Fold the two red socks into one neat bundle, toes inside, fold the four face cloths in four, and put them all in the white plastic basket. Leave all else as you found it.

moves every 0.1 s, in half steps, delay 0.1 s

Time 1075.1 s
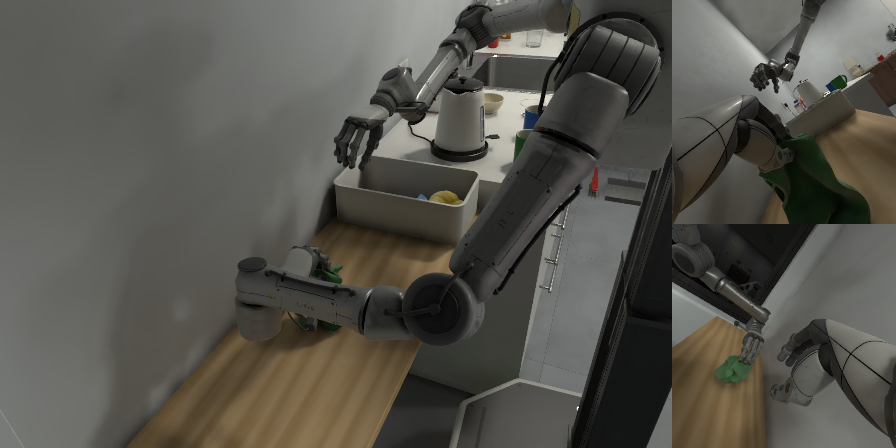C533 R504633523469587462444451433039t514523634i525578636m506579635r489579631e592579618 L481673473527571565472570434006t517460634i525438635m506437635r489442632e532629391

R504502505504502497500 L516506536t502481493
R504502505502502496500 L516506534497500501500t502481493
R504502505 L516504534t502481493
R503502504503502499500 L514502533t502481493
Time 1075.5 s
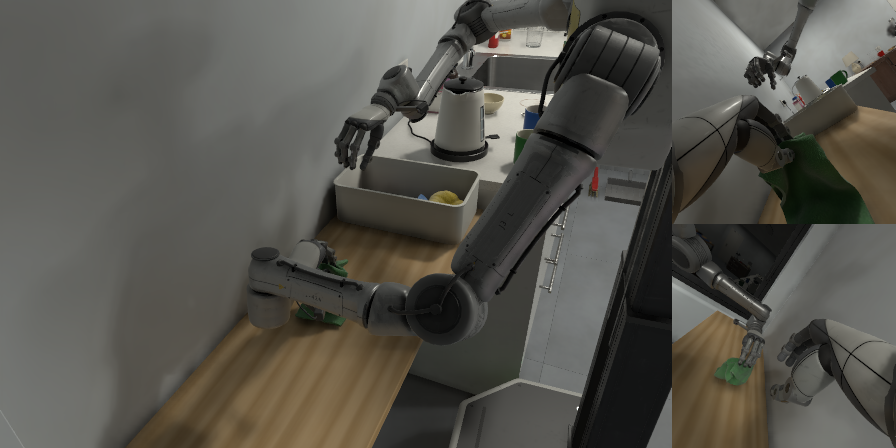C533 R504634524470589465441454433039t514523634i525578636m506579635r489579631e592577618 L484675481526573563472568433006t517460634i526438635m506437635r489443632e534631394

R504502502 L514502533499500502500t502481493
R504500502503502499500 L513502530t502481493
L514502528499500502500t502481493
R504500502501500498500 L513500526t502481493
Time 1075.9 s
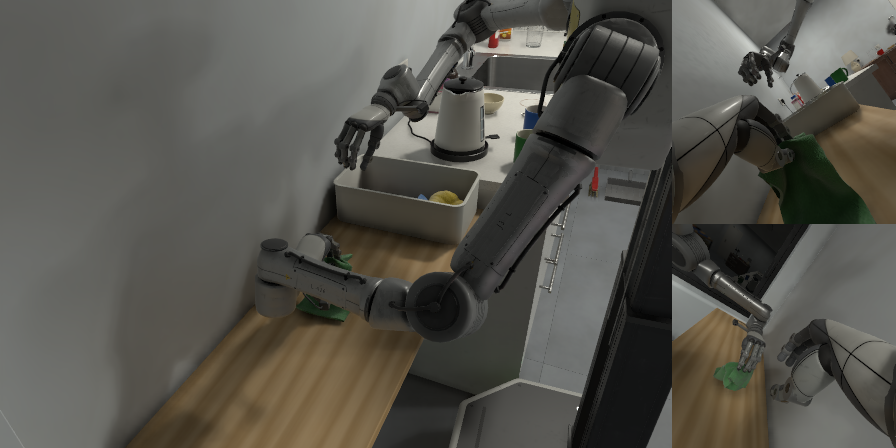C533 R504635525470590467440456433039t514523634i525578636m506579635r489579631e592576619 L487676487526573563472568432006t517460634i526438635m506437635r489443632e535633397

R504500502501500498500 L512498525t502481493
L511498522499500502500t502481493
R501498498503502499500 L510498519t502481493
L508498514t502481493
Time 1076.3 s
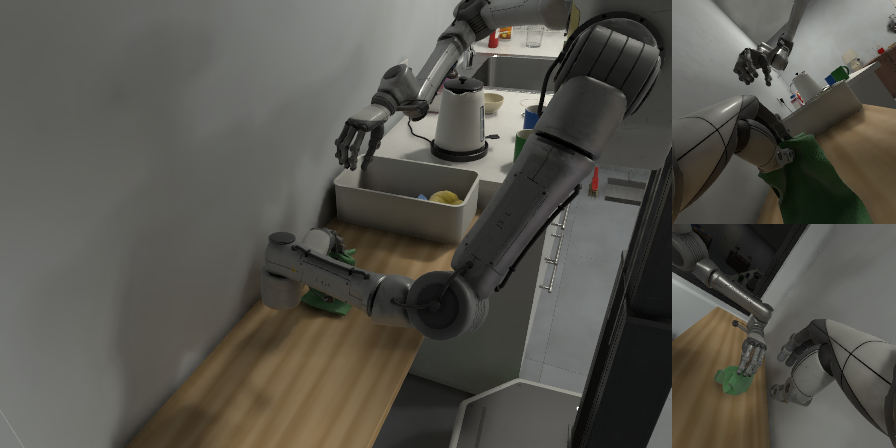C533 R504635526471590467440457433039t514523634i525578636m506579635r489579631e591575619 L489676493525574562471567432006t517460634i526438635m506437635r489443632e535634399

Lt502481493
Lt502481493
Lt502481493
L503498499498500499500t502481493
L504502502497500501500t502481493
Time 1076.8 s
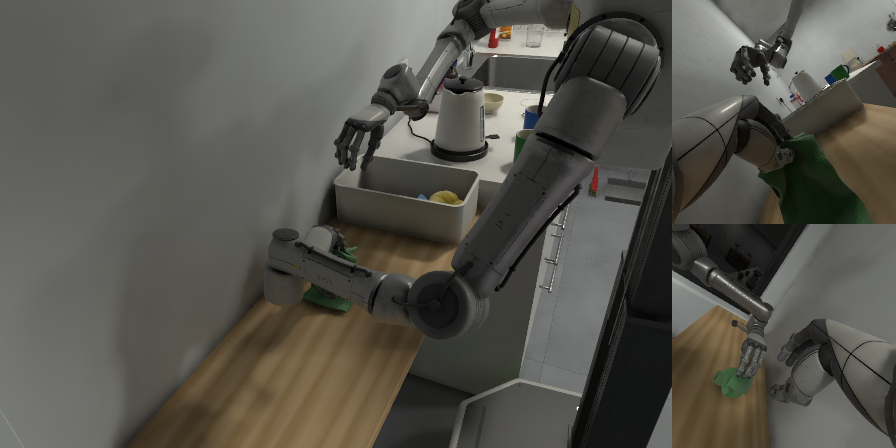C533 R504635525471590468439457433039t514523634i525578636m506579635r489579631e591575619 L490676494525574562471567432006t517460634i526438635m506437635r489443632e535634399

L505508507495500502500t502481493e491494504
L509512512494500503500t502481493
R503498499 L511514513491500504500t502480493
L514518512488500505500t502480493
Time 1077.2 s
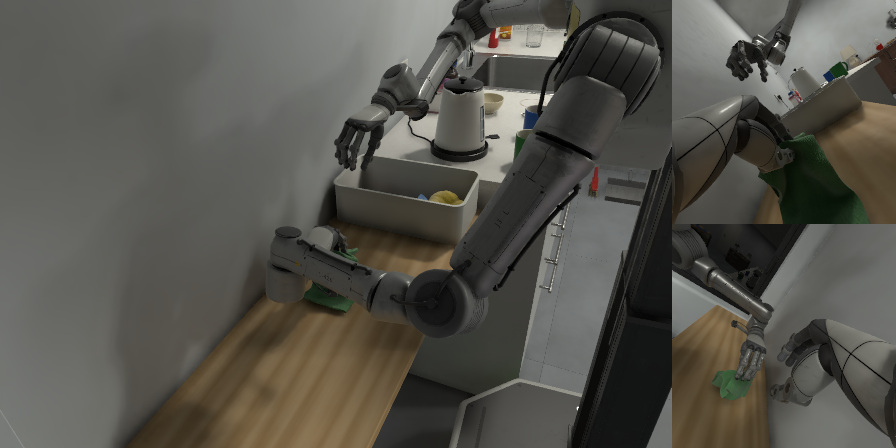C533 R504635525471590468439457433039t514523634i525578636m506579635r489579631e591575619 L491679496525577559471564429006t517460634i526438635m506437635r489443632e535634400

L516520513488500505500t502480493
L518524512488500505500t502480493
L521524512485500506500t502480493
L526526510483500506500t502480492
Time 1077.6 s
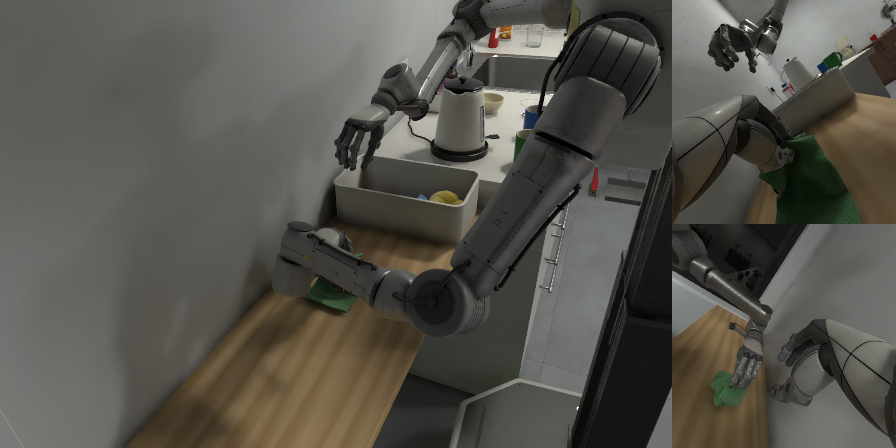C533 R504635525471590468439457433039t514523634i525578636m506579635r489579631e591575619 L493684498522583552469556424006t517461634i526439635m506437635r489443632e536634400

L530526507482500508500t502480492
L529524505482500508500t502480492r500501499
L526524498481500510500t502480492
L523522492481500510500t502479492
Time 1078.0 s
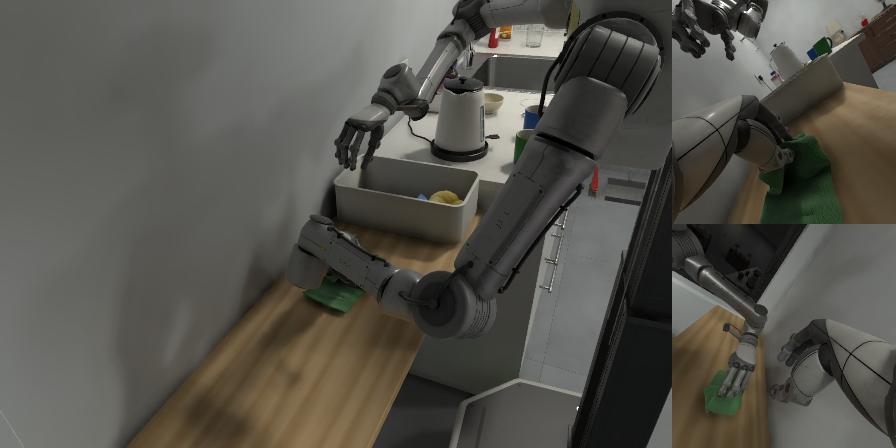C533 R504635525471590468439457433039t514523634i525578636m506579635r489579631e591575619 L499690499518590541466544417006t517461634i525439635m506438635r489443632e538635398

L521520486482500508500t502479492m500506498r500501500
L519518486480500507500t502479492
L515514485480500507500t502479492
L510510485483500506500t502479492
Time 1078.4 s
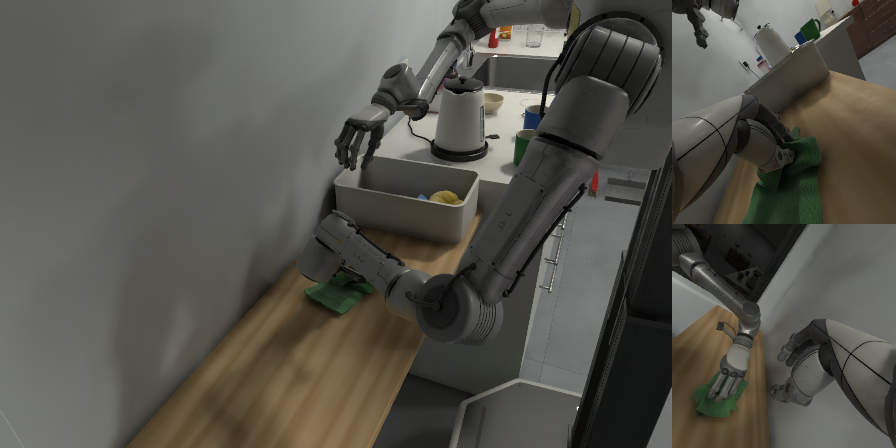C533 R504635525471590468439457433039t514523634i525578636m506579635r489579631e591575619 L502695496512595527464530412006t517461634i525440635m507438635r489443632e539635396

L506508481485500506500t502479492
L503506479487500507500t502479492
L499504477488500505500t502479492
L498502478489500503500t502479492
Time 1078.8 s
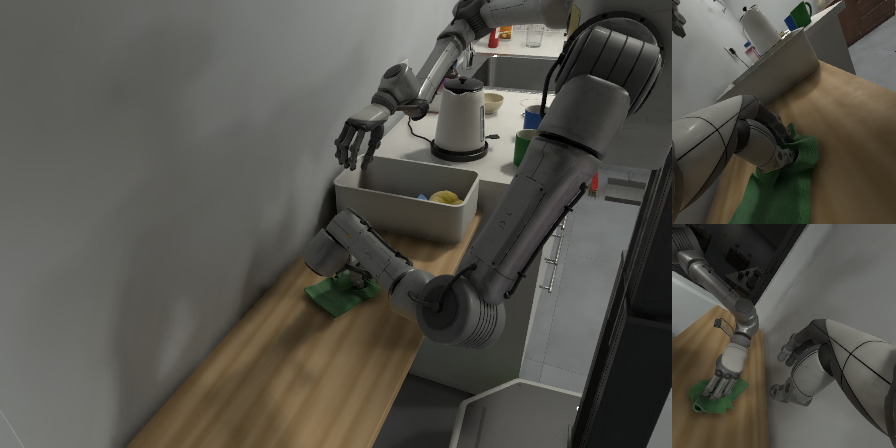C533 R504635525471590468439457433039t514523634i525578636m506579635r489579631e591575619 L503696492507598518463519409006t517462634i525440635m507439635r489443632e539634393

L497502480491500504500t502479492
Lt502479492
L499500493497500501500t502479492
Lt502479492i498510497
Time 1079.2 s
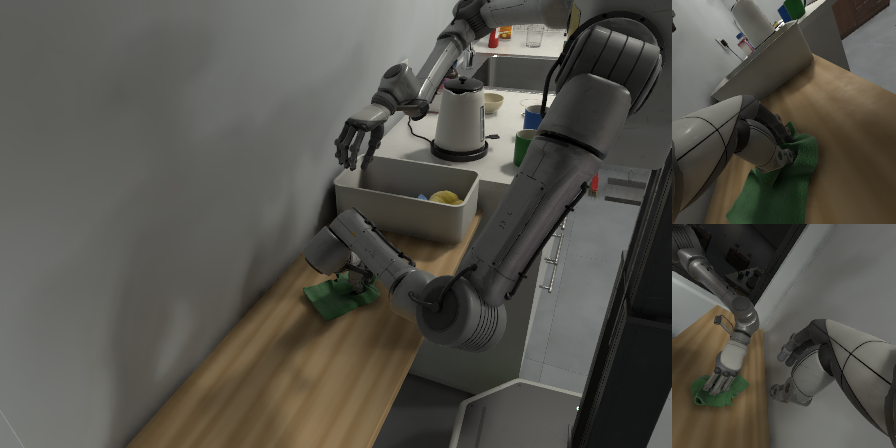C533 R504635525471590468439457433039t514523634i525578636m506579635r489579631e591575619 L502697489505599513462514408006t517462634i525440634m507439635r489443632e538633392

L501500498t502479492
Lt502479492
Lt502482493i498508497m500504498r500500499
L500502500499502502500t501489497i499503499m500502500r500497500
L500502500497504501500t500500499i499495500m500497500r500492500
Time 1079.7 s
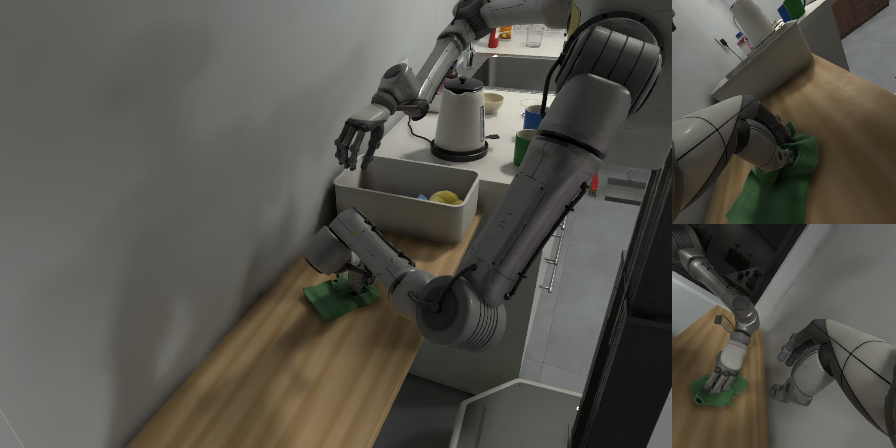C533 R504635525471590468439457433039t514523634i525578636m506579635r489579631e591575619 L502697489505599512462514408006t516462635i525441635m507439634r489443631e538633392

L502502501497506501500t500499500i500497501m500499501r500495500
L503502499497506501500t500502499i500495500m500496500r500492500
L502502501497504501500t500501500i500498500m499498501r500496500
L502500501497504501500t499504499i500495499m499494500r500492500
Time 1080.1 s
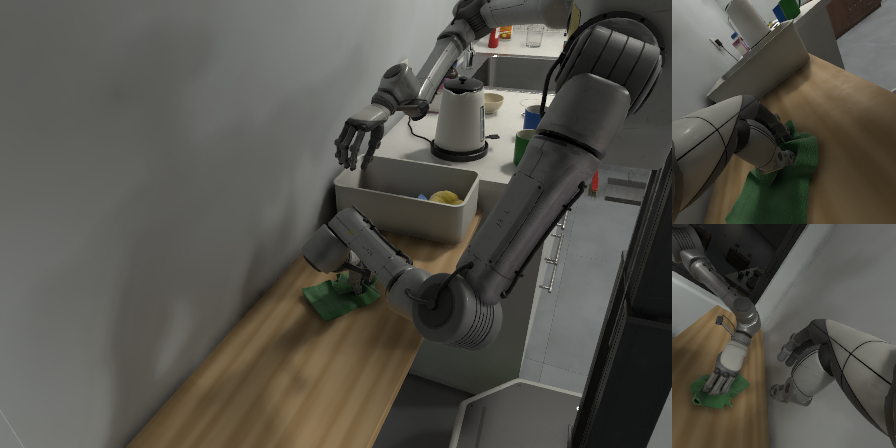C533 R504635525471590468439457433039t514523634i525578636m506579635r489579631e591575619 L502697488505599510459511410012t516464634i525435636m507436635r489435631e536632393

L502500501497506501500t500502500i500497500m499496501r500495500
L500500500497506501500t499506500i500495500m500493500r500493500
L500500500499504502500i500499500r500497500
L503500499499504502500t499509500i500496500m500492500r500497500
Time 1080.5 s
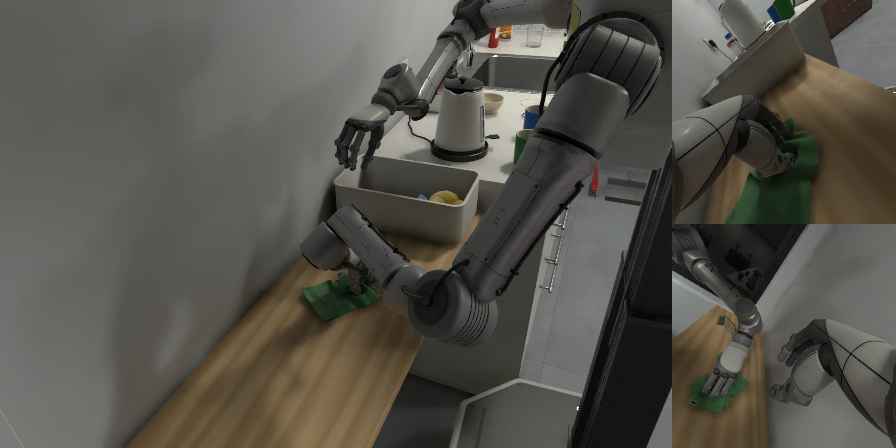C533 R504635525471590468439457433039t514523634i525578636m506579635r489579631e591575619 L502697489505600508455509411021t516467634i525430635m506430635r489428631e535632394

L503502499496504503500t499506500i500499500m500494501r500501500
L503500499496506503500t499508500i500496501m500492501r500498500
L502500501497506501500t499506500i500497500
L500500500497504501500t499509500i500494500m501491500r500494500
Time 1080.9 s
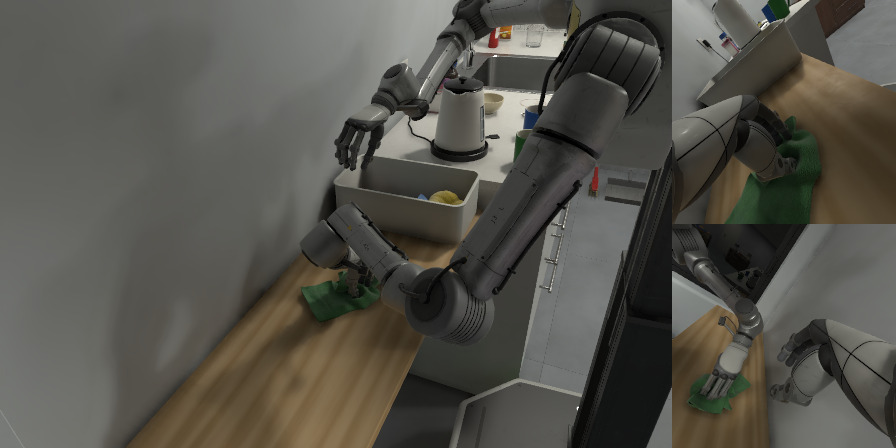C533 R504635525471590468439457433039t514523634i525578636m506579635r489579631e591575619 L502697489503600506452507413033t514475634i525427636m506424635r488426631e534631395

L500502500497504501500t499506500i500497500m501494500r500497500
L502502501497504501500t499507500i500495500m501492500r500495500
L502500501497506501500t499505500m500493501
L503500499499506502500t499508500i500492500m500490501r500494500
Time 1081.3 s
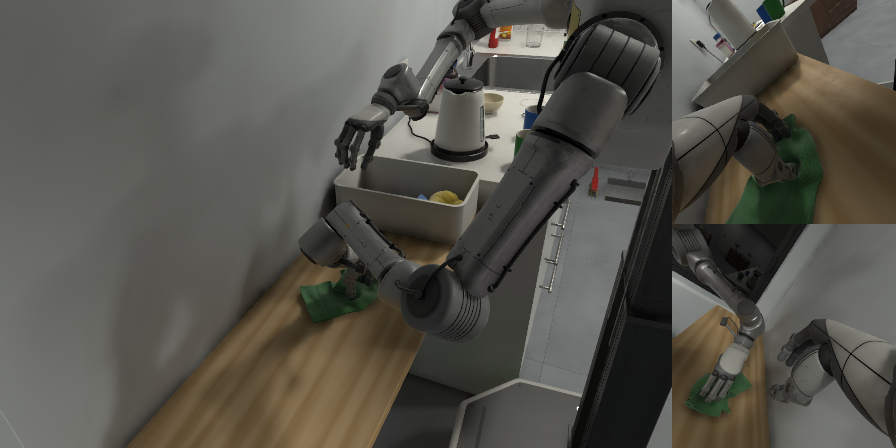C533 R504635525471590468439457433039t514523634i525578636m506579635r489579631e591575619 L502698489503600504449505414046t513482634i525422636m507417634r488421631e532631396

L503502499498504504500t499505500m500493501r500496500
L503502499496504503500t499507499i500491499m500491500r500494500
L502502501497506501500i500493499
L502502501497506501500t499508499i500490499m500490500r500494500
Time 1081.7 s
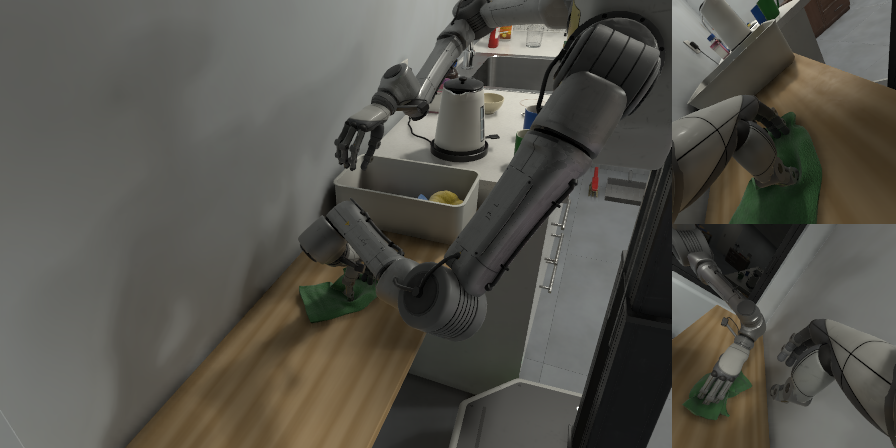C533 R504635525471590468439457433039t514523634i525578636m506579635r489579631e591575619 L502698489502600503446503416060t512488633i525413635m507410635r488415631e531630397

L502502501496504503500t498510500i500489500m500488500r500492500
Li499490500m500489500
Lt499507500m500491501
L502496496t500499500i500502500m500498501r500501500
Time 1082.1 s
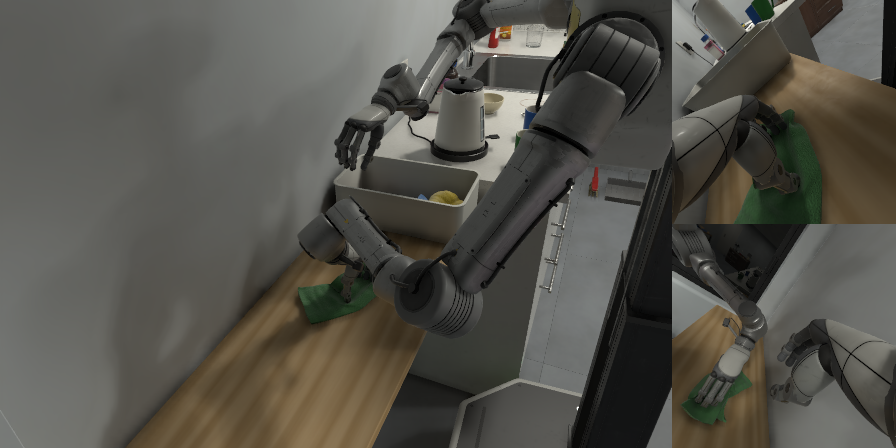C533 R504635525471590468439457433039t514523634i525578636m506579635r489579631e591575619 L502698489501600502444502417077t511496633i525402635m507403634r488407631e531630398

L502488496t501486501i500511501m500505501r500504500
L498470492t502473499i500518500m500510500
R503498499 L491448484t502466496i499520499m500513499
L480430466503498499500t499507500i501496500m500501500r500497500
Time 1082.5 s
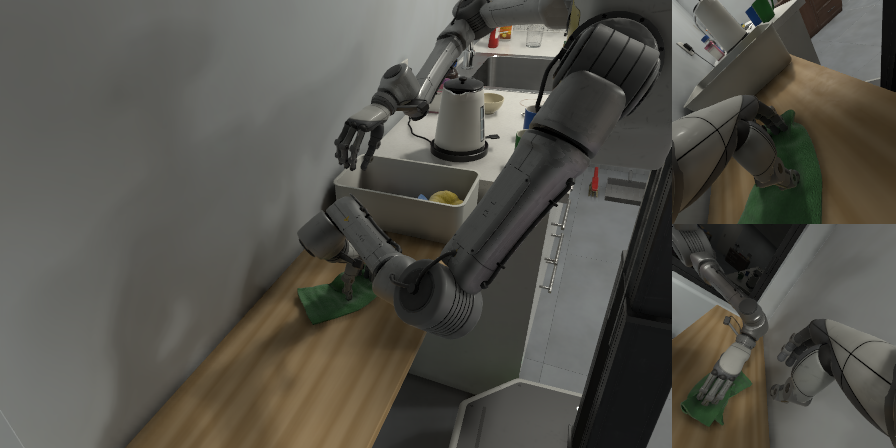C533 R504635525471590468439457433039t514523634i525578636m506579635r489579631e591575619 L501694488501600501444501417052t514479634i524414635m507408635r488409631e529628395

L471422450505494496500m500496501
L460422435507488495500
L453428424508484493500i500496500
L448438417507482495500
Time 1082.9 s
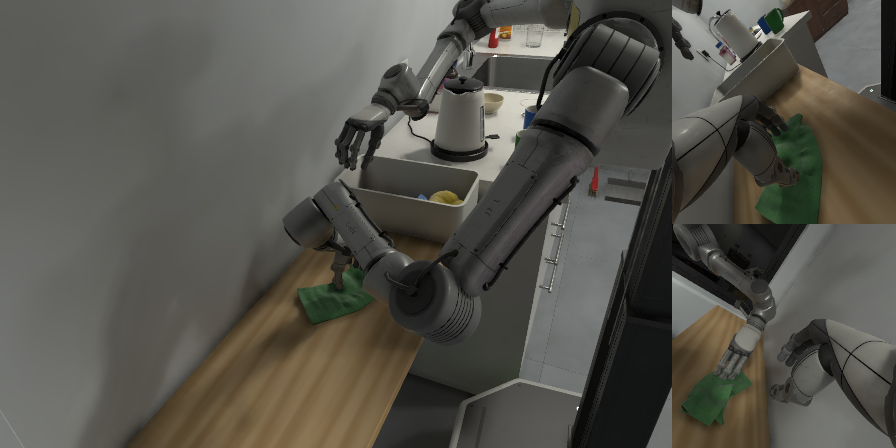C533 R504635525471590468439457433039t514523634i525578636m506579635r489579631e591575619 L494678477503600505449506414068t512491634i525407635m507406635r488406631e528620382

L448450417506482497500
L454464427504484497500
L463476439501486498500
L478486461
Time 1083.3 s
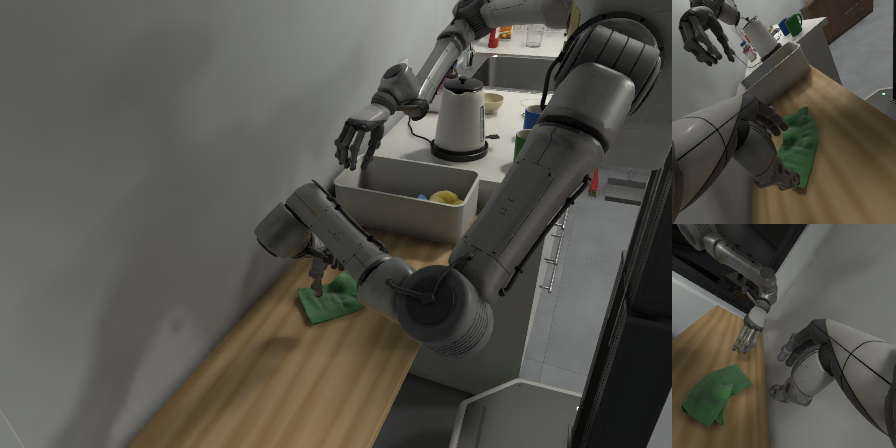C533 R504635525471590468439457433039t514523634i525578636m506579635r489579631e591575619 L483669461504599510460511409069t512492634i525407635m507406635r488406631e529614372

hold
L501498498
hold
Lt500499500i500501500m500501500r500501500
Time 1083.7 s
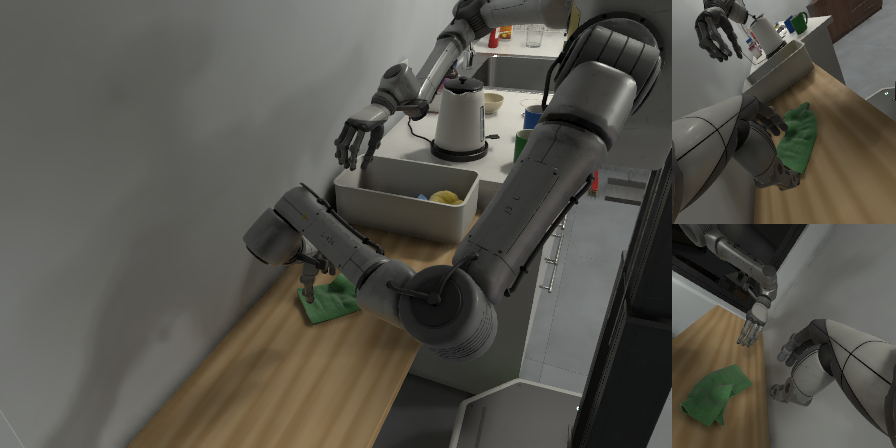C533 R504635525471590468439457433039t514523634i525578636m506579635r489579631e591575619 L481668458504599510462510408069t512492634i525407635m507406635r488406631e529613371

L506498510t501495500i500504500m500504500r500504500
L511500522497498501500t501492500i500508500m500508500r500508500
L515500531495496502500t502490500i500510500m500510500r500510500
L518500537494496503500t501495500i500506500m500507500r500505500
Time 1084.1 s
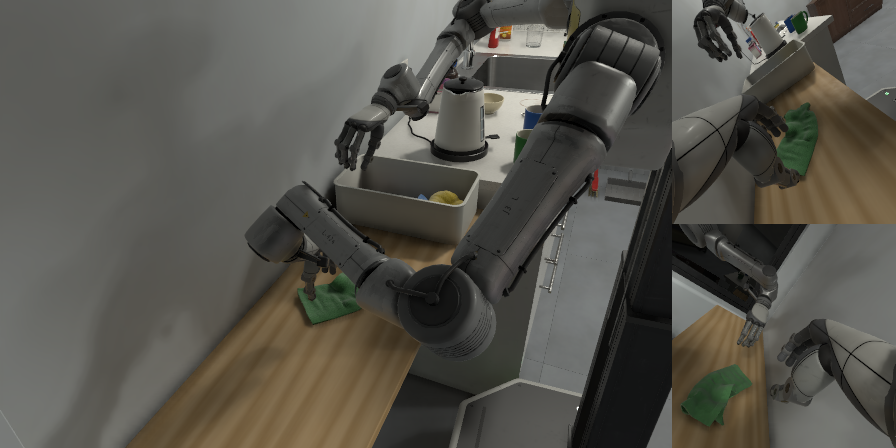C533 R504635525471590469439457433039t514523634i525578636m506579635r489579631e591575619 L482668461504600508463509408058t513486634i525412635m507412636r488412631e529614373

L520502543494498503500t500491499i500505499m500503499r500505500
L521504546494498503500t500501500i500501500m500501500r500501500
L521506548494496503500t500498500i500503500m500503500r500504500
L522508551494496503500t500497500m500501500
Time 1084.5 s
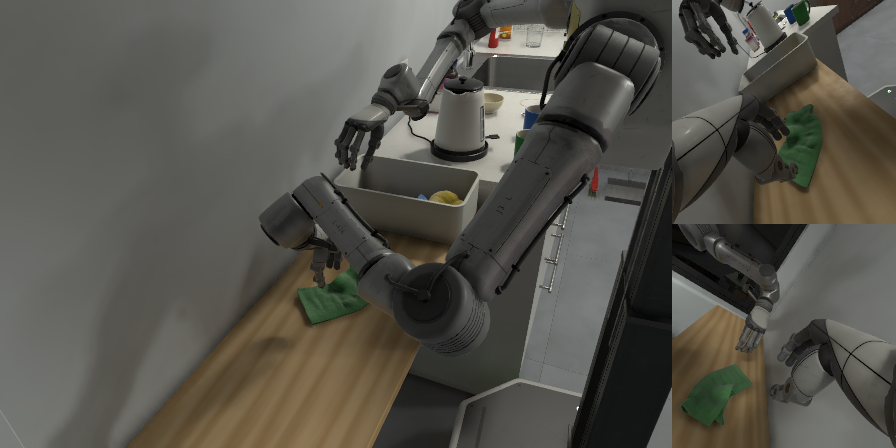C533 R504635525471590468439457433039t514523634i525578636m506579635r489579631e591575619 L486669469502600503465504406047t514480634i525418635m507417635r488417631e527617378

L525510555494496503500t501483498i499509499m500504499r500502500
L524510556494496503500t500499500i500501500m500502500
L526512557491494504500m500501500
L527514556491494504500t499507501
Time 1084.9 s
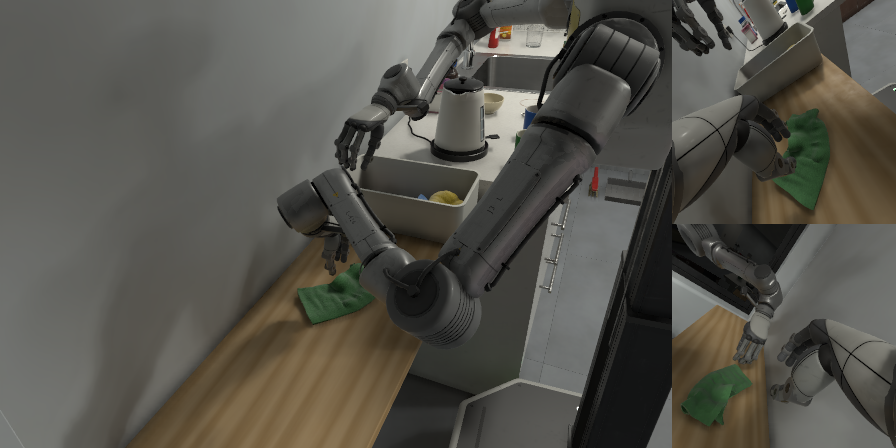C533 R504635525471590469439457433039t514523634i525578636m506579635r489579631e591574619 L490672480500600498468498405035t515473633i524423635m507421635r488420631e526621386

L526516557491494504500
L527520558492494502500
L530524562492492502500
L532526563492492502500
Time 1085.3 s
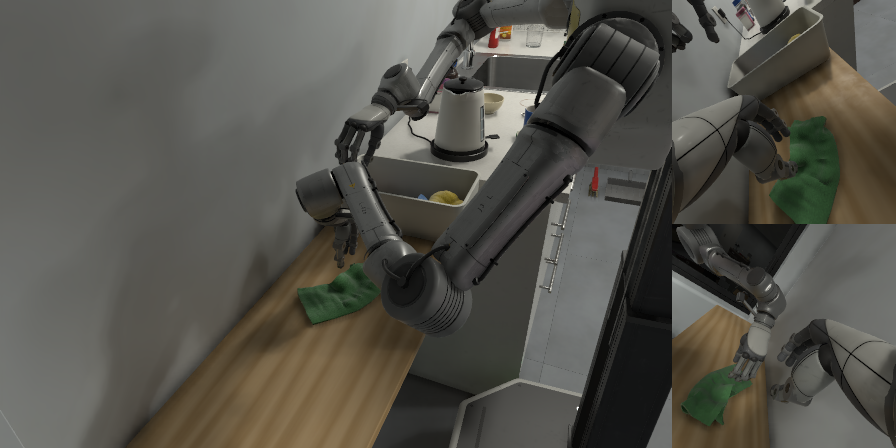C533 R504635525471590468439457433039t514523634i525578636m506579635r489579631e591574619 L495675491498600492472491404041t514478634i525421635m507420635r488420631e526624394

L533530561494492503500
L532534559494492503500
L528534552492492502500
L523532545492492502500e517522557
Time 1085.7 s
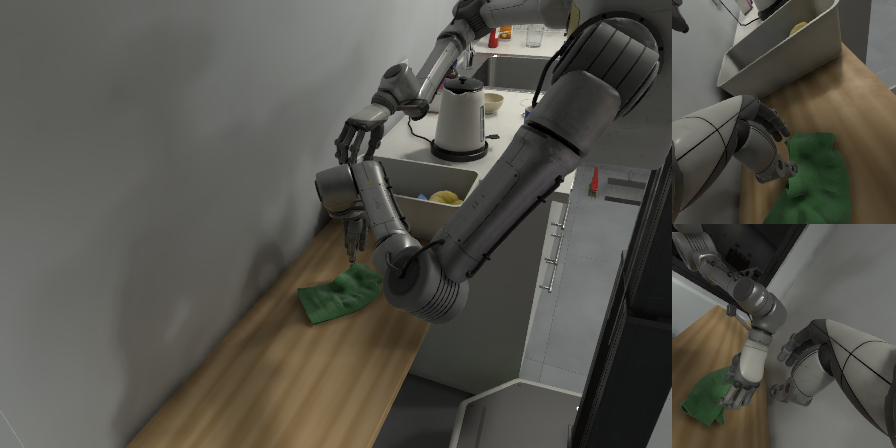C533 R504635525471590468439457433039t514523634i525578636m506579635r489579631e591574619 L502683505497599485479484404041t514478634i525421635m507420635r488420631e528631410

L518530533494492503500
L514530521494494503500
L508528511496496503500
L505524507
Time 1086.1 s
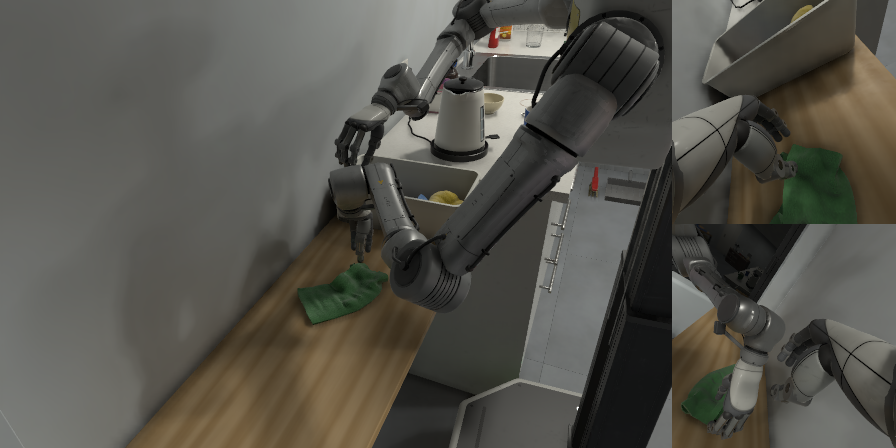C533 R504635526471590468439457433039t514523634i525578636m506579635r489579631e591575619 L505690512497598479484479404041t514478634i525421635m507420635r488420631e531634417

L504522505
L504520505
L504520502
L503518499
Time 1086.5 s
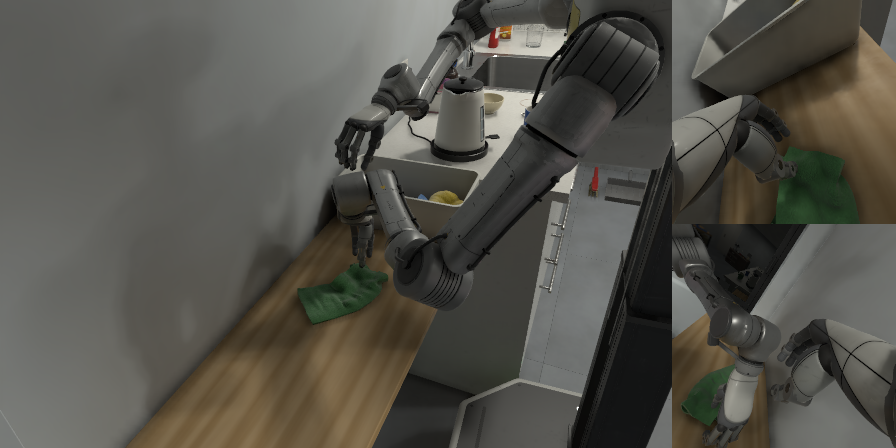C533 R504635526471590468439457433039t514523634i525578636m506579635r489579631e591575619 L506694513497598479484479404041t514478634i525421635m507420635r488420631e532635419

L501516498
L501512498
L503506499
hold
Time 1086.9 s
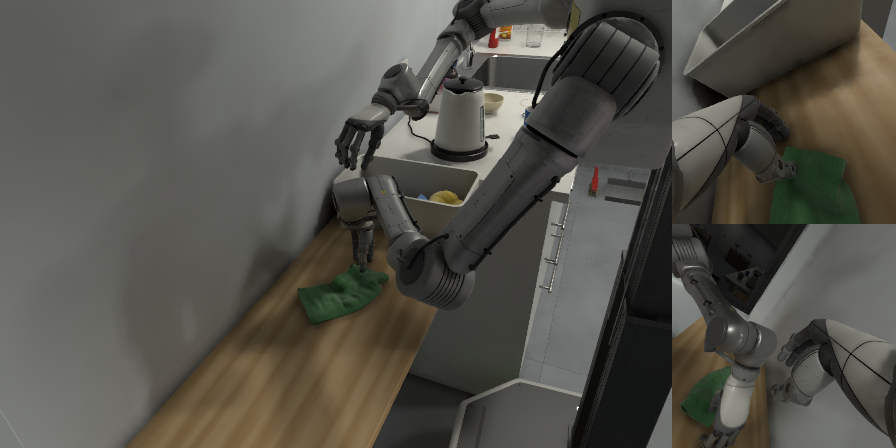C533 R504635526471590468439457433039t514523634i525578636m506579635r489579631e591575619 L506698513497598479484479404041t514478634i525421635m507420635r488420631e533636419

L501500498
hold
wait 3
L500500496t500501500
hold
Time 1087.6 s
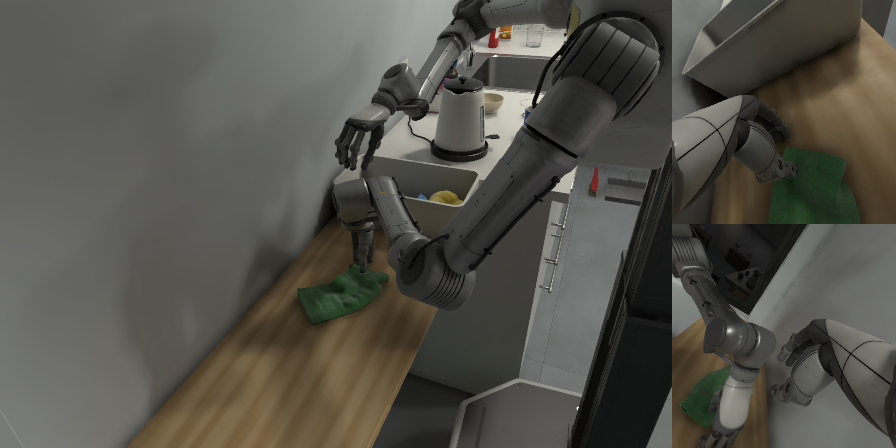C533 R504635526471590468439457433039t514523634i525578636m506579635r489579631e591575619 L506698513497598479484479404041t514478634i525421635m507420635r488420631e533636419

hold
L501498498
hold
Lt500498500i500502500m500502500r500502500
L501500494503500499500i500501500m500500501r500505500
L501502489t501490499i500505500m500502500r500505500
L500502488500500500500t500499500i500501500r500501500
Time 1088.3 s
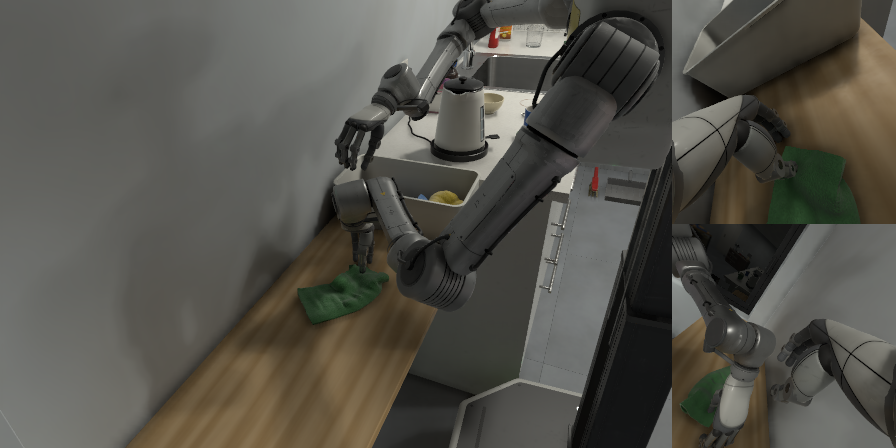C533 R504635526471590468439457433039t514523634i525578636m506579635r489579631e591575619 L506699512497598480484480403037t514475634i525423635m507421635r488424631e534636418

L500500491497500501500t500498500i500504500m500505500r500502500
L501500494495500502500t500498500i500504500m500505500r500503500
L501500494495500502500m500505500r500504500
L500498496500500500500t500500501i501500500m500501500
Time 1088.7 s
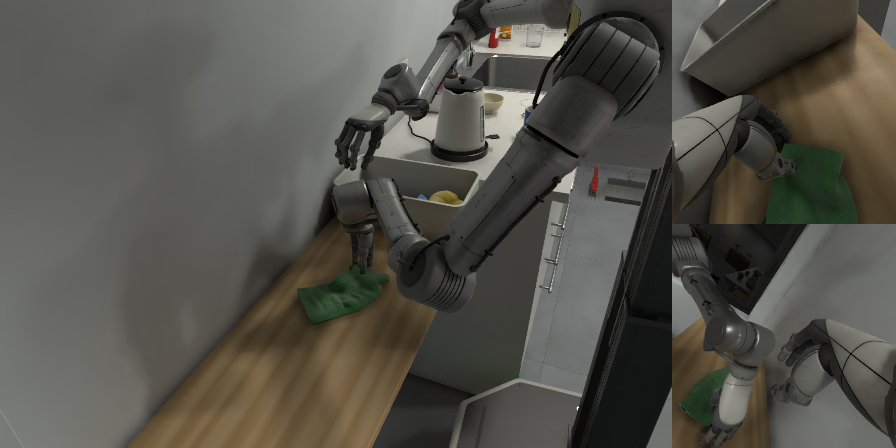C533 R504635526471590468439457433039t514523634i525578636m506579635r489579631e591575619 L505699511496597477484477404029t515472634i525427635m507426635r489427631e533636418

L500496496510500499500t500494499i500503499m500502499r500505500
L500494491523500496500t501482495i499510497m500505498r500505500
L500492488530500496500t503470489i498517495m500509497
L501494487535500494500t503472489i498516495m500509497r500502500
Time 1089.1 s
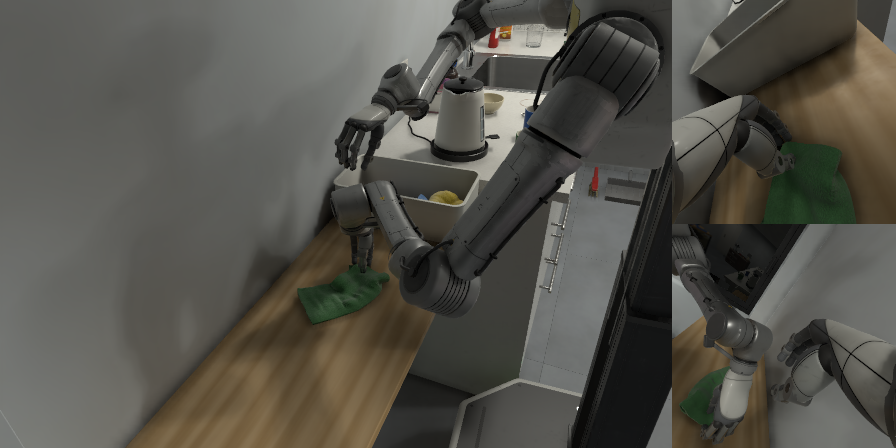C533 R504635526471590468439457433039t514523634i525578636m506579635r489579631e591575619 L505698510498599489484489402006t518457630i524437632m507432633r489432631e535636412

L501492489538500493500t501482493m500507499r500503500
L500494488537500495500t499490496i499508497m500506499r500503500
L500494488535500494500t499492497i499510497r500504500
L500496488532500495500t499494498i499509498m499505499r500504500
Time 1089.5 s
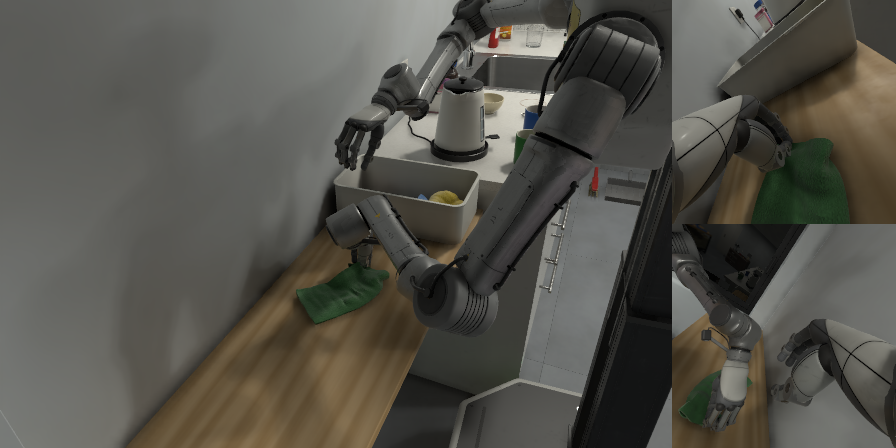C533 R504635525471590468439457433039t514523634i525578636m506579635r489579631e591575619 L505697509503599515484516403000t519448627i524439633m507436633r489435631e539637402

L500496491527500497500t499496499i499508498r500504500
L499498493517500498500t499496499i499508498r500504500
L501500494t499498500i499506498m500503499
L501500498493500501500t498501501i500504499m501502500r500502500
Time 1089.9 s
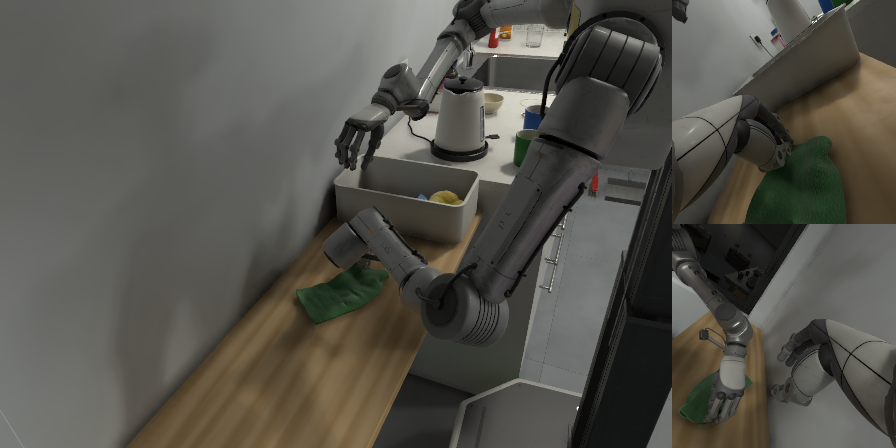C533 R504635525471590468439457433039t514523634i525578636m506579635r489579631e591575619 L505696508504596528484529405000t519450629i524440634m506438633r489440631e541637398

L502498501487500502500t498504502i500503499m501501500
L501498503490500501500t498506503i500501500m500500501r500501500
Lt498507503i500500501r500501500
L503498499t498506503i500499501m500499501
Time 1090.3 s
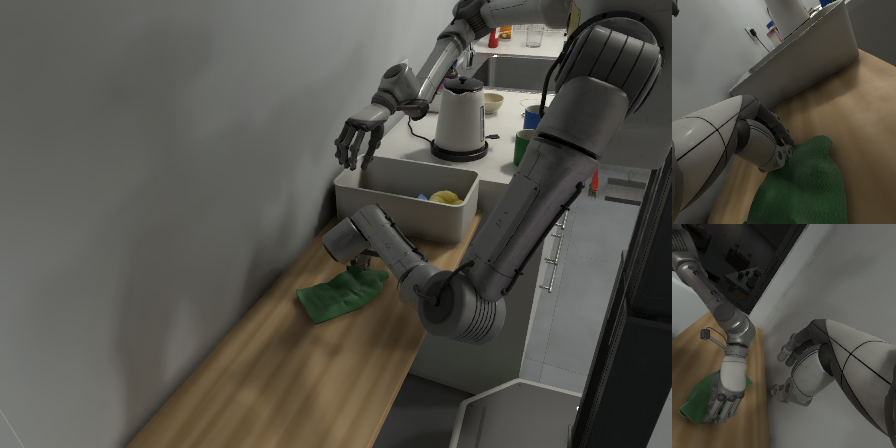C533 R504635526471590468439457433039t514523634i525578636m506579635r489579631e591575619 L505697508504597522484522404000t518455632i524440634m506438634r489441631e540637400

Lr500501500
Lt499503501r500502500
Lm500501500
L503498499
L504490502497500501500t499503500i500498500m500499500r500497500
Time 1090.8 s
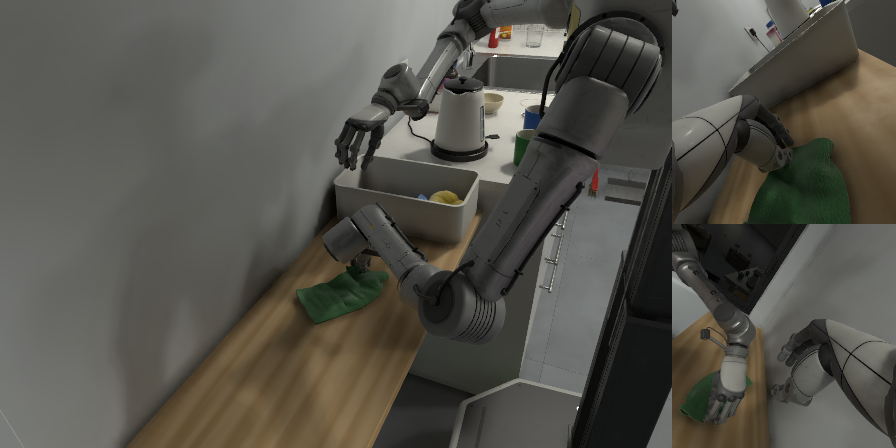C533 R504635525471590468439457433039t514523634i525578636m506579635r489579631e591575619 L505696508504597522484522404004t517459633i524440635m506439635r489443631e540637400

L504484505492500502500t499504501i500497501m500497501r500493500
L506484506487500502500t499508501i501492501m500493501r500492499
L504488505487500502500t499504500i501496500m500497500r500493500
L502492505487500502500t499505500i500495500m500495500r500493500
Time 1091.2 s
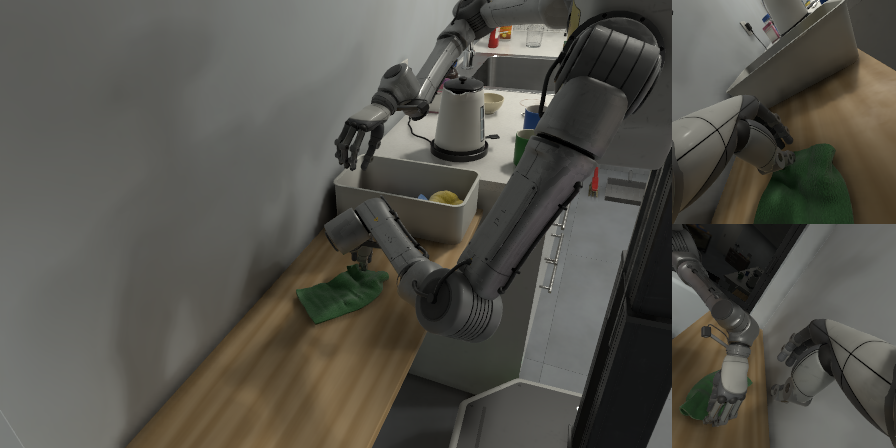C533 R504635525471590468439457433039t514523634i525578636m506579635r489579631e591575619 L506694509502599515484515402016t516465634i525433636m506433636r489435631e539636401

L502498505485500503500t500501500i500499500m500499500r500497501
L503502506485500503500t499504500i500496500m500496500r500495500
L502500505485500503500t500502500i500498500m500498500r500498500
L502500505487500502500t499505500i500495500m500495500r500495500
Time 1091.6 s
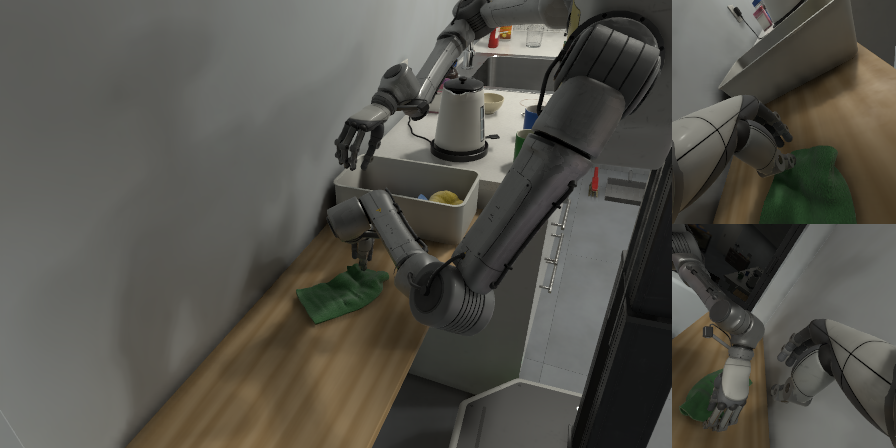C533 R504635525471590468439457433039t514523634i525578636m506579635r489579631e591575619 L506694510501600504484504401022t515469634i525430635m507430635r489430631e537636406

L502500505487500502500t500502500i500498500m500498500r500498500
L502502505487500502500t499504500i500496500m500496500r500495500
L502500505490500501500t499506500i500494500m500494500r500493500
L501500503493500501500t498509500i500491500m500491500r500491500
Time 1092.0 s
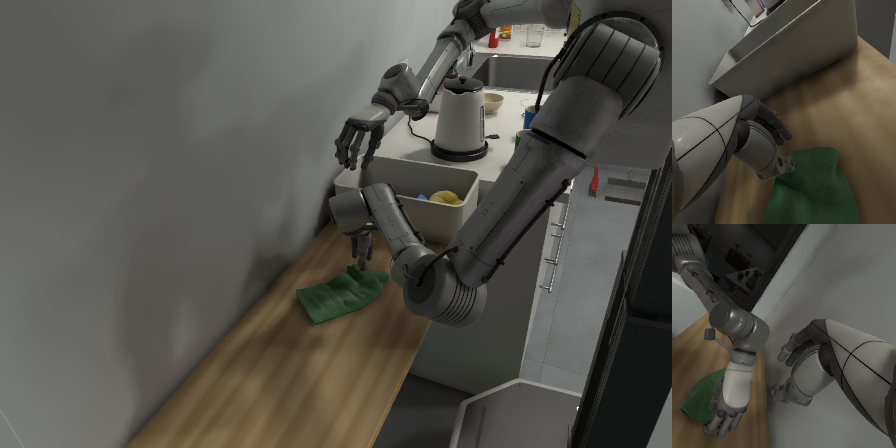C533 R504635526471590468439457433039t514523634i525578636m506579635r489579631e591575619 L505695511499600496484496401031t515473634i525426635m507425635r489424631e535636410

L501500498t498509500i500491500m500491500r500491500
L502500496499500502500
hold
hold
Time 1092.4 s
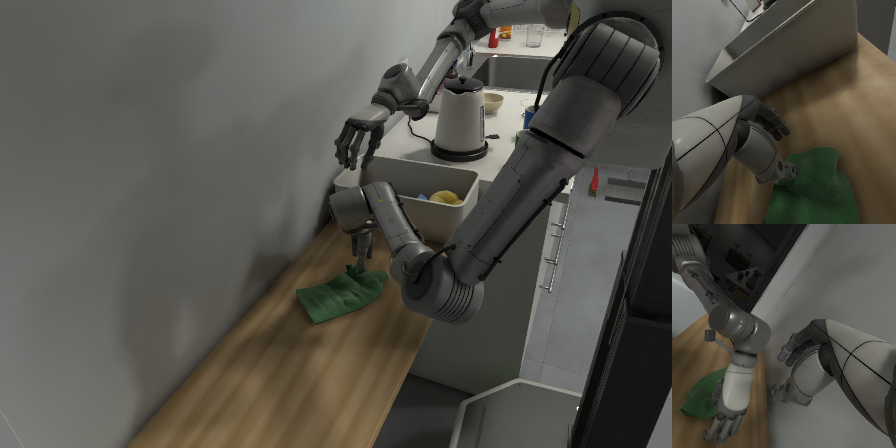C533 R504635526471590468439457433039t514523634i525578636m506579635r489579631e591575619 L505695511499600494484494402048t513481634i525417635m507417636r488416631e535636410

hold
L498502495491500500500t500498500i500502500m500502500r500502500
L497506489483500502500t501493500i500503500r500506500
L496510491480500503500t500498500i500501500r500501500
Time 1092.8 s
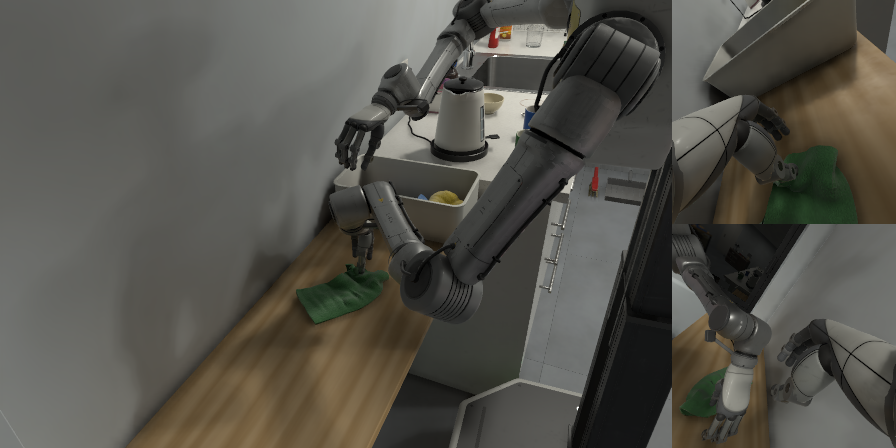C533 R504635525471590468439457433039t514523634i525578636m506579635r489579631e591575619 L505696510498599488484488402045t514479634i525418635m507418635r488418631e533635412

L498512492480500503500t500498500i500503500m500503500r500503500
L498510495t500491498i499506499m500504499r500505500
L499508497t500499500i500501500m500501500r500501500
Lt500497500i500502500m500502500r500502500
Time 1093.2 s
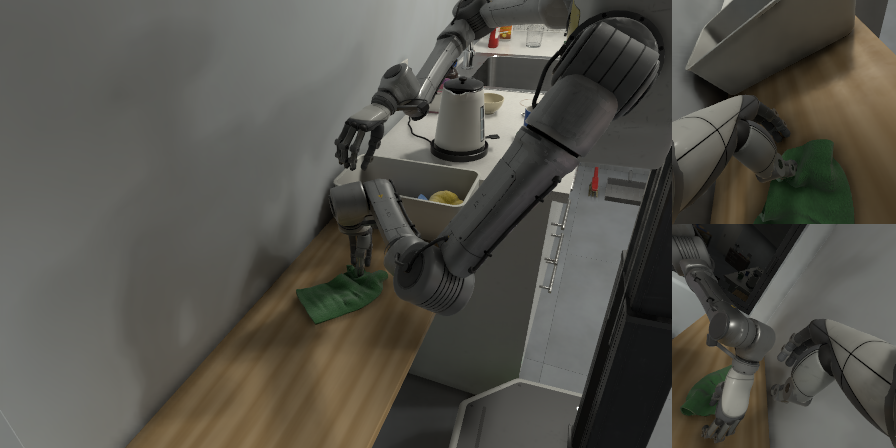C533 R504635526471590468439457433039t514523634i525578636m506579635r489579631e591575619 L504698509497598479484479404035t515473633i524423635m507421635r489422631e532635415

L503502499500500500500t499505501i500499500m500500501r500498500
hold
Lt499505501i500499500r500499500
Lm500500499
